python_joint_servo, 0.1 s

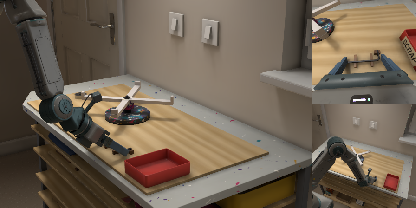R joints 34 39 -17 124 113 48 29, 499 -305 26, 76 2 -66, 2 -100 0, 103. Torso joints 484. Camera -107 -1462 599, 52 79 -33, 84 -55 -1
arm.servo_j([0.602, 0.680, -0.293, 2.157, 1.981, 0.835, 0.498])
arm.gripper.move(0.103)
torso.move(0.484)

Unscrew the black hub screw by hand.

arm.servo_j([0.601, 0.659, -0.294, 2.160, 1.963, 0.827, 0.519])
